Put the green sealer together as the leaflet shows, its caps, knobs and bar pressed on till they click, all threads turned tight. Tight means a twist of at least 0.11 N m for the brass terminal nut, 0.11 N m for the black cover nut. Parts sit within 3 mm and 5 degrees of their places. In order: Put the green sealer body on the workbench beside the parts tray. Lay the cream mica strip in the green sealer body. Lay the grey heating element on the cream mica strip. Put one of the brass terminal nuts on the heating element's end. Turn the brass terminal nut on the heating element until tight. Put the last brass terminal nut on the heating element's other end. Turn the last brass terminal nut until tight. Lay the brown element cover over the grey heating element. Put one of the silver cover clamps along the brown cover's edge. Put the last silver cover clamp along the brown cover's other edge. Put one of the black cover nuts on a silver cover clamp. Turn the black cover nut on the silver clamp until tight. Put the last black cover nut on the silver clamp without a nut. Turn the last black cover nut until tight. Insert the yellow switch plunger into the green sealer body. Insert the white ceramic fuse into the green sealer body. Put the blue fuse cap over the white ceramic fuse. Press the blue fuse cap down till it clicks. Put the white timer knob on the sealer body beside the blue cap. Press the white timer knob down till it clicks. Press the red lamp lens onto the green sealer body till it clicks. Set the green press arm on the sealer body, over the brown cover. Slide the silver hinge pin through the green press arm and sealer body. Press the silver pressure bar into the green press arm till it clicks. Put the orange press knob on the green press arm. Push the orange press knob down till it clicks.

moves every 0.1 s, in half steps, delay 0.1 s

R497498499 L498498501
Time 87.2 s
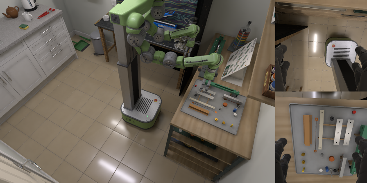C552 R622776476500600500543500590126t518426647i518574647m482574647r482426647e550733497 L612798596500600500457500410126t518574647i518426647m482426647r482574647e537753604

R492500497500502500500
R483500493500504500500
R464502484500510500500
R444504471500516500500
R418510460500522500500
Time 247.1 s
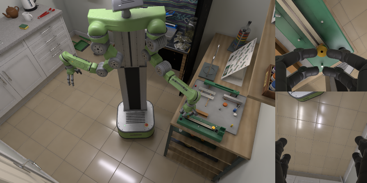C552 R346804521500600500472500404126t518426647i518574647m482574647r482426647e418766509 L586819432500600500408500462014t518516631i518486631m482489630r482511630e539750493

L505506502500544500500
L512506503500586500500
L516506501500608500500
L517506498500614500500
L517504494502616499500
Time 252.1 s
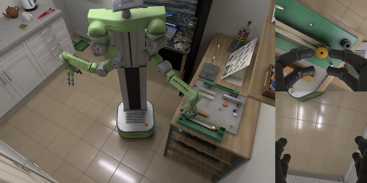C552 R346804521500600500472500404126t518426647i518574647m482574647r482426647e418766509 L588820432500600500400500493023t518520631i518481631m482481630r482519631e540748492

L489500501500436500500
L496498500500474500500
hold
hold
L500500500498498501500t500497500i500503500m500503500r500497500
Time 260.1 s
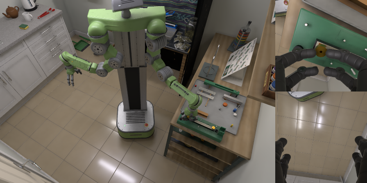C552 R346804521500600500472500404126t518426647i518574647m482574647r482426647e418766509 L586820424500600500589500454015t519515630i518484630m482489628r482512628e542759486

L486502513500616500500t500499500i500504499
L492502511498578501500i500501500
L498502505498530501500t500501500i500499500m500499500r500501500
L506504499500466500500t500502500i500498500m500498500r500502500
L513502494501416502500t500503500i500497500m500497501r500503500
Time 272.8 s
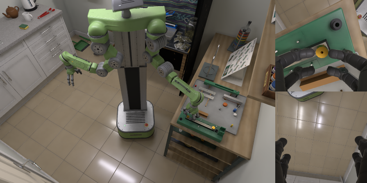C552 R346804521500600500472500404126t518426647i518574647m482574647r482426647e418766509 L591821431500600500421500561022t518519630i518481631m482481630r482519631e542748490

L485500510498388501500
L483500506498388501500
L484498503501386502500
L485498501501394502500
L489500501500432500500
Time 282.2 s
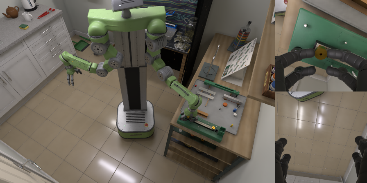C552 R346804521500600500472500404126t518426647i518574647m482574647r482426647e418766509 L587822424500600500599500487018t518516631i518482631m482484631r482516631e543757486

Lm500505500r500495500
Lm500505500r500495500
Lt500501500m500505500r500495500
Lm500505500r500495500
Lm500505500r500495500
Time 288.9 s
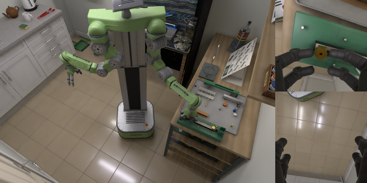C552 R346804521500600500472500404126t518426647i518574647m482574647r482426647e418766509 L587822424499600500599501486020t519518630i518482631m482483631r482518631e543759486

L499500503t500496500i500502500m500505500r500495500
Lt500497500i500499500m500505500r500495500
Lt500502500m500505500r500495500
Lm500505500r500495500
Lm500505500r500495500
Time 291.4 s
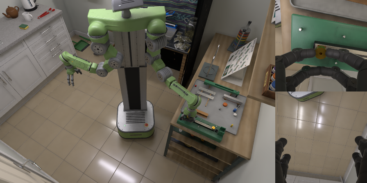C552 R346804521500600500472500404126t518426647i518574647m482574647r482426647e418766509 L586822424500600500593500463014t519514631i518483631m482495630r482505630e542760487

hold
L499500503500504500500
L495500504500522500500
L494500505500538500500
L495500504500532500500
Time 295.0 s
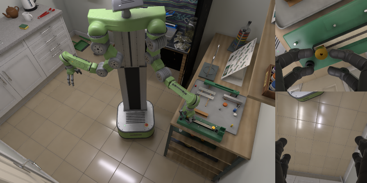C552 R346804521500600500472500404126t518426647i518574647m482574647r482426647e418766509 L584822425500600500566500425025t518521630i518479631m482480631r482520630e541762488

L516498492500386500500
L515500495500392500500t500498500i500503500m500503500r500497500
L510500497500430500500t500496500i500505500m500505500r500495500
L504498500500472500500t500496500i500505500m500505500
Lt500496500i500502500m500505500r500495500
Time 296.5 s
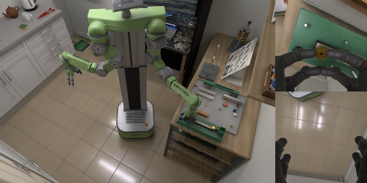C552 R346804521500600500472500404126t518426647i518574647m482574647r482426647e418766509 L587822424500600500599500487016t518515630i518484630m482495630r482506629e542759486

Lt500478484i500530477m500530473r500470474
Lt500473477i500537465m500535460r500465461
hold
Lt500472477i500539464m500536460r500464461
hold
L498500501500506500500
L496500502500510500500
L497500504500508500500
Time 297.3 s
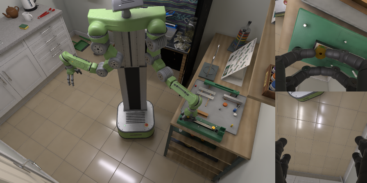C552 R346804521500600500472500404126t518426647i518574647m482574647r482426647e418766509 L587822424500600500599500483014t519514631i518483630m482495630r482505630e543759486

L499500503
hold
hold
L495500504499524498500
L493500503499542498500
L495500503500534500500
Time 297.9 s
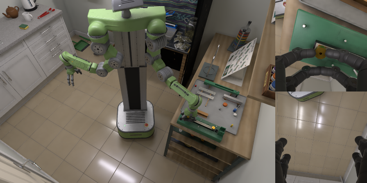C552 R346804521500600500472500404126t518426647i518574647m482574647r482426647e418766509 L587822424500600500596500473014t519514631i518483630m482495630r482505630e542759487

L497500504
hold
hold
L495500504500524500500
L494500505500542500500
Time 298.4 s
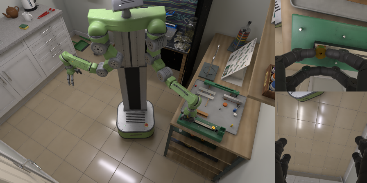C552 R346804520500600500472500404126t518426647i518574647m482574647r482426647e418766509 L586822424500600500591500459014t519514631i518483631m482495630r482505630e542760487

L494500505499536498500
Lt499472475i500539462r500464460
Le500510500
hold
hold
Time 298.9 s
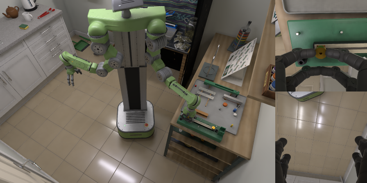C552 R346804521500600500472500404126t518426647i518574647m482574647r482426647e418766509 L586822424500600500584500446014t519514631i518483631m482495630r482505630e541761487

L498502505500522500500
L495502507500540500500
L496502506500534500500
hold
L499502503
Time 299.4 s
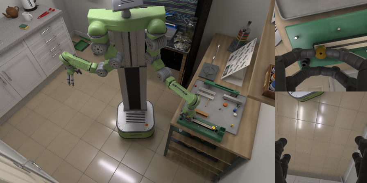C552 R346804521500600500472500404126t518426647i518574647m482574647r482426647e418766509 L585822425500600500573500431015t520514631i518483631m482495630r482505630e541762488

hold
L499502503500506500500
L498502505500524500500
L495502507500540500500
L495502504498534501500
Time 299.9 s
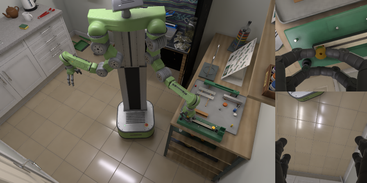C552 R346804521500600500472500404126t518426647i518574647m482574647r482426647e418766509 L585822425501600500562500422015t520514632i518483631m482495630r482505630e540762488

hold
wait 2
Lt498476481i501533473m500531471r500469471
Lt499491494i500514493m500513492r500487492
Lt500501500i500501500m500501500r500499500
Lt499502500i500499500m500499500r500501500
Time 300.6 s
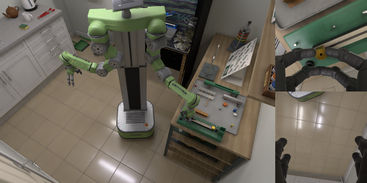C552 R346804521500600500472500404126t518426647i518574647m482574647r482426647e418766509 L585822426500600500557500418014t520514632i518484631m482495630r482505630e540763489

Lt500502500i500498501m500499500r500501500
L497500499500500500500t500502499i500497500m500499499r500501499
Lt500504499i500494500m500494499r500506499
Lt499507498i500489499m500487499r500513499
Lt499505499i500492499r500512500
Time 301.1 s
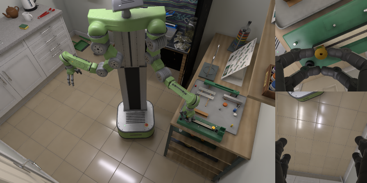C552 R346804521500600500472500404126t518426647i518574647m482574647r482426647e418766509 L584822425500600500557500418027t520521631i518477631m482488630r482512630e540763489

Lt499501500i500497500
Lt499498500i500503500
Li500505500
Li500505500
Li500504500
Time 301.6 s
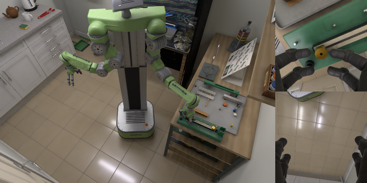C552 R346804521500600500472500404126t518426647i518574647m482574647r482426647e418766509 L584822426500600500557500418029t518521630i518476631m482480630r482520630e540763489

hold
hold
L505500497500454500500
L512500492500408500500
L515498490500384500500
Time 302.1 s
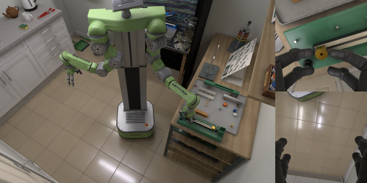C552 R346804521500600500472500404126t518426647i518574647m482574647r482426647e418766509 L585822425500600500579500439025t518521630i518479631m482480630r482520630e541761488

L514500493501390502500t500498500i500503500m500502500r500498500
L510500497500430500500t500495500i500505500m500505500r500495500
L504498500500472500500i500505500
L499498503t500496500i500500499m500505500r500495500
Lt500502500i500499499m500505500r500495500
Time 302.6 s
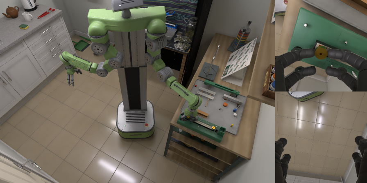C552 R346804521500600500472500404126t518426647i518574647m482574647r482426647e418766509 L587822424500600500599500488019t518517631i518482631m482485630r482515630e543759486

Lm500505500r500495500
Lm500505500r500495500
Lm500505500r500495500
Lm500505500r500495500
Lm500505500r500495500
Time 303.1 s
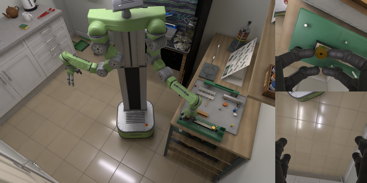C552 R346804521500600500472500404126t518426647i518574647m482574647r482426647e418766509 L587822424500600500599500487022t518519631i518481630m482492630r482508630e542759486

Lt500493497i500507497m500507496r500493496
Lt500481489i500525485m500522482r500478482
Lt500497500i500501500m500502499r500498499
Lt500488494i500517491m500518488r500482488
Lt500478485i500530477m500530473r500470473
Lt500473477i500537465m500535460r500465460
Li500537466m500535462r500466462
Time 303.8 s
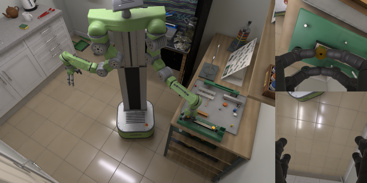C552 R346804521500600500472500404126t518426647i518574647m482574647r482426647e418766509 L587822424500600500599500487016t518515630i518483629m482495629r482505629e542759486

Lt501472477i500538465m500536461r500465461
Lr500464462
L498500501500506500500
L496500502500510500500
L496500502500508500500
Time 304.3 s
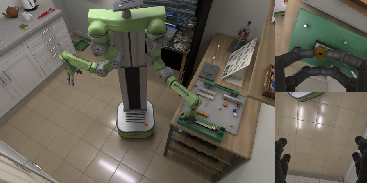C552 R346804521500600500472500404126t518426647i518574647m482574647r482426647e418766509 L587822424500600500599500484016t517514630i518482630m482495630r482505630e543759486

hold
hold
L495500503500522500500
L493500503499540498500
L494500505499532498500
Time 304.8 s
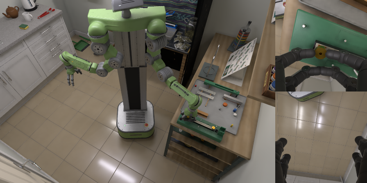C552 R346804521500600500472500404126t518426647i518574647m482574647r482426647e418766509 L587822423500600500596500472015t517514631i518483630m482495630r482505630e542760486

L498500505500514500500
hold
hold
L499500507500520500500
L495500509500538500500
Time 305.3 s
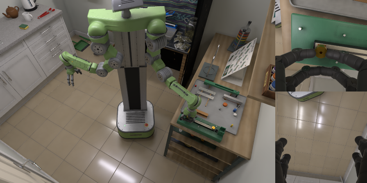C552 R346804520500600500472500404126t518426647i518574647m482574647r482426647e418766509 L586822423500600500591500458014t517514630i518483630m482495630r482505630e542760487

L497500508500532500500
hold
hold
hold
L499500507499524498500
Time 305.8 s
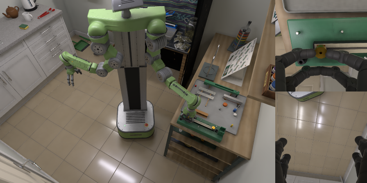C552 R346804520500600500472500404126t518426647i518574647m482574647r482426647e418766509 L585822424499600500584500446014t517514630i518483630m482495630r482505630e541761487

L495500509499542498500
L497500508500534500500
L501500506500516500500
hold
hold
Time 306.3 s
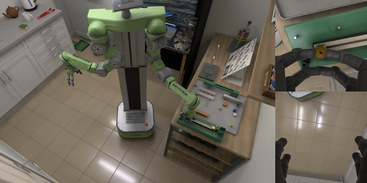C552 R346804520500600500472500404126t518426647i518574647m482574647r482426647e418766509 L585822424500600500573500431015t518514631i518483630m482495630r482505630e541761488

Lt501478483i499532476m500531472r500470472
Lt501492495i500513494m500513492r500487492
Lt500501500i500501500m500501500r500499500
L503500505t500501500i500499500m500499500r500501500
Lt500502500i500498500m500499500r500501500
Lt500502499i500498500m500499499r500501499
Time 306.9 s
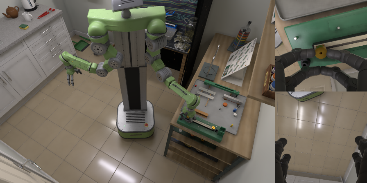C552 R346804521500600500472500404126t518426647i518574647m482574647r482426647e418766509 L585822425500600500572500431018t518516631i518482630m482493631r482506631e541761488

Lt500504499i500495500m500494499r500506499
Lt500507499i500490500m500487499r500514499
Lt500504500i500492500r500513500
Li500497500m500491500
Lt500499500i500501500
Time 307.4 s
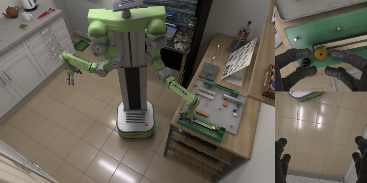C552 R346804521500600500472500404126t518426647i518574647m482574647r482426647e418766509 L585822425500600500572500430033t518522630i518473631m482482630r482519630e541762488

Li500504500
Li500504500
Li500504500
hold
hold
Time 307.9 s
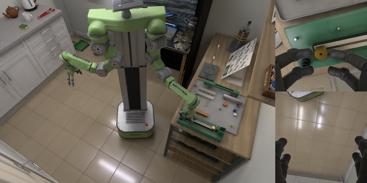C552 R346804521500600500472500404126t518426647i518574647m482574647r482426647e418766509 L585822425500600500572500430027t518521630i518478630m482479630r482521630e541762488

L499490503
L501482502
L504474505500492500500
L511470510500482500500t501501500i500499500m500499500r500502500
L520476519500464500500
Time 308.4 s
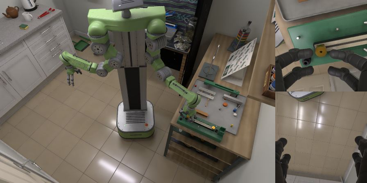C552 R346804521500600500472500404126t518426647i518574647m482574647r482426647e418766509 L586817426500600500576500435027t518522630i518479630m482479630r482521630e541760488

L530484525500446500500t500502500i500498500m500497500r500503500
L539492535501432502500i500498500m500498500
L547498537500422500500t500502500i500497500m500497500r500502500
L550506540500414500500i500498500
L551514542500412500500t500502500r500501500
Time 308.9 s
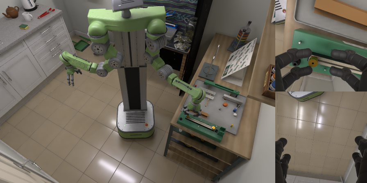C552 R346804521500600500472500404126t518426647i518574647m482574647r482426647e418766509 L596816434500600500600500491032t518524630i518476631m482476631r482524631e544757490

L549522543500412500500
L549530543500412500500
L549536541500414500500
L548538539502416499500
L542534535502426499500
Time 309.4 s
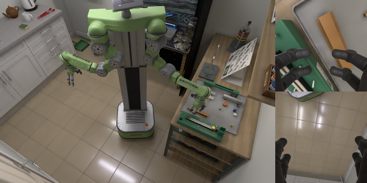C552 R346804521500600500472500404126t518426647i518574647m482574647r482426647e418766509 L609824445499600500577501564034t518525630i518475631m482475631r482525631e549757492

L534528530499438498500
L524518522499458498500
L515510513499474498500
Le504508498
hold
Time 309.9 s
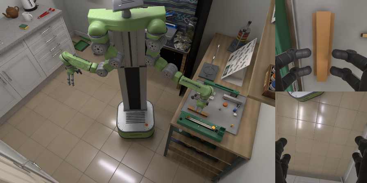C552 R346804521500600500472500404126t518426647i518574647m482574647r482426647e418766509 L615829449500600499550501586034t518525630i518475631m482475631r482525631e551758493

L498498501500500500500
hold
hold
L498504501
L499508503
L499516503
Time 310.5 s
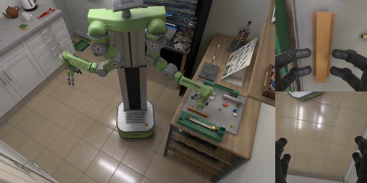C552 R346804521500600500472500404126t518426647i518574647m482574647r482426647e418766509 L614830449500600500550500586034t518525630i518475631m482475631r482525631e551758493

L500520504
L500522504
L501520502
L498516501
L500508500
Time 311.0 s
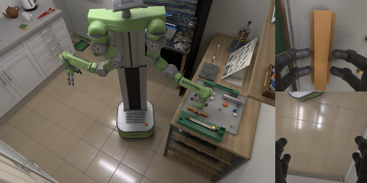C552 R346804521500600500472500404126t518426647i518574647m482574647r482426647e418766509 L614835450500600500550500586034t518525630i518475631m482475631r482525631e552760493

hold
hold
L499500503t500496501i500503500m500503500r500497500
Lt500494501i500505500m500505500r500495500
Lr500495500
Lt500497500i500505500m500505500r500495500
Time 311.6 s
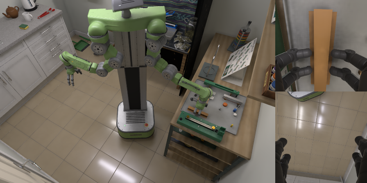C552 R346804521500600500472500404126t518426647i518574647m482574647r482426647e418766509 L615835450500600500550500586025t518520631i518479631m482479631r482521631e552760493

Lt500498500i500504500m500504500
Lt500498500
Lt500501499i500502499m500502499r500498499
Lt500500498i500503498m500503498r500496498
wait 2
L498498501
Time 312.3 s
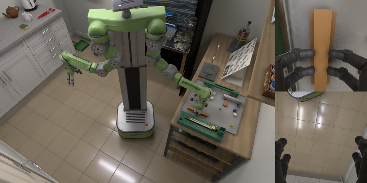C552 R346804521500600500472500404126t518426647i518574647m482574647r482426647e418766509 L615835450500600500550500586021t518519629i518482630m482482630r482518630e552760493

L498496501
L500492500
L500484500
L500474496
L498466487
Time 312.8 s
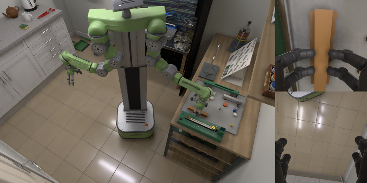C552 R346804521500600500472500404126t518426647i518574647m482574647r482426647e418766509 L615833450500600500550500587021t518519629i518482630m482482630r482518630e551759493

L495460476
L493452463502500499500
L492444446
L489436432
L487438422
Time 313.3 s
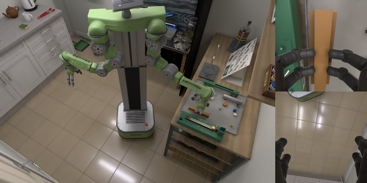C552 R346804521500600500472500404126t518426647i518574647m482574647r482426647e418766509 L613820438501600500550499586021t518519629i518482630m482482630r482518630e553753487

L486444416
L486460416
L488478424500498500500
L491498444
L493514463
